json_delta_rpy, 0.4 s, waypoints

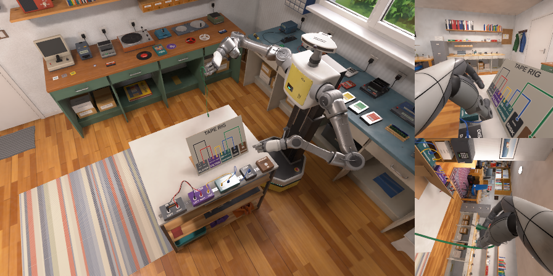R 704 -236 512, 81 -17 -56, 30 94 16, 0, tips 19 45 121, 18 67 123, 7 49 68, -11 46 60. L 561 250 253, 38 -60 -71, -92 -15 -37, 14, tips 16 -29 122, 17 -73 124, 7 -47 80, -11 -44 71. Base. Camera 1144 898 1408, -22 -57 -79, -92 39 -2

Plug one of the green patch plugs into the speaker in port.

{"right": {"position": {"x": 57.4, "y": 59.3, "z": 51.9}, "rotation": {"roll": -9.0, "pitch": -8.4, "yaw": 19.3}, "thumb": {"thumb_x": 1.0, "thumb_y": 12.8, "thumb_z": -5.5}, "index": {"index_x": 2.4, "index_y": -12.3, "index_z": -6.1}, "middle": {"middle_x": 0.0, "middle_y": -0.3, "middle_z": -0.1}, "ring": {"ring_x": 0.0, "ring_y": -0.8, "ring_z": 0.7}}, "left": {"position": {"x": 0.1, "y": -0.1, "z": -0.5}, "thumb": {"thumb_x": -0.1, "thumb_y": 0.4, "thumb_z": -0.2}, "index": {"index_x": 0.0, "index_y": 0.3, "index_z": -0.2}, "middle": {"middle_x": 0.0, "middle_y": -0.1, "middle_z": -0.7}, "ring": {"ring_x": 0.0, "ring_y": 0.0, "ring_z": -0.3}}, "base": {"forward": 0.0, "left": -0.1, "turn_left": 0.0}}
